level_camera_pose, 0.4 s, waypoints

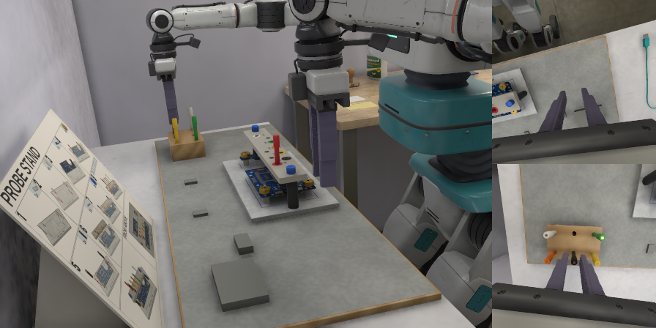R -231 348 1332, 0 100 0, 11 0 -99, 25. L 95 296 719, 0 100 0, 11 0 -99, 34. Base. Camera 461, -3 35 94, 100 9 0
R442587583500600500511500401025 L524574430500600500511500401034 B500500500

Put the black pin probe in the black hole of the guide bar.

R442587583500600500511500401000
